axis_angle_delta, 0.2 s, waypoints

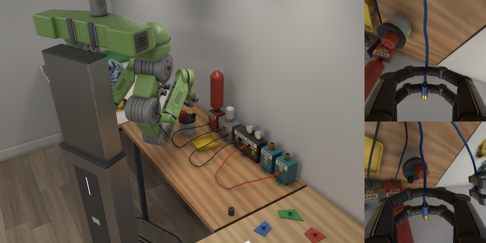R 463 -54 217, 52 37 -77, -5 91 41, 0, tips 19 -7 131, 18 6 129, -18 11 128, -18 -12 129. L 483 105 217, 62 -14 -77, 6 99 -13, 0, tips 19 7 129, 18 -6 129, -18 -12 129, -18 11 128. Base. Camera -863 -1031 1061, 69 52 -51, 58 -81 -5

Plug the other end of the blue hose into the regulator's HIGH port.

right position: 0.0 0.0 0.0; rotation: 0.65 0.16 -0.75 0.9; gripper: 0.1; thumb: 0.0 2.2 -1.9; index: 0.0 -3.2 -2.8; middle: 0.0 -3.0 -2.4; ring: 0.0 3.0 -2.4
left position: 0.1 0.0 -0.1; rotation: -0.83 0.54 -0.12 0.1; thumb: 0.0 -2.0 -1.7; index: 0.0 3.0 -2.8; middle: 0.0 3.1 -2.5; ring: 0.0 -2.9 -2.4
base: 0.0 -0.1 -1.3
